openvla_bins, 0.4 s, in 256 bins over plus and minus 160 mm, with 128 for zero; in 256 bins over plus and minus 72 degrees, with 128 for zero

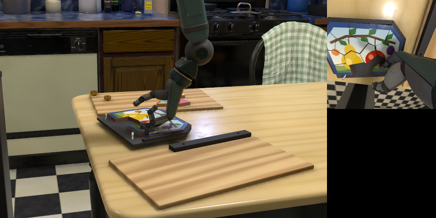R -62 13 1260, -93 29 21, 30 95 1, 29, tips 15 16 125, 15 77 126, 6 43 74. Base. Camera 1198, 2 -96 -29

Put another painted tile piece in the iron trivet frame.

128 127 132 158 78 116 77 128 128 128 128 128 128 128 128 128 128 128 128
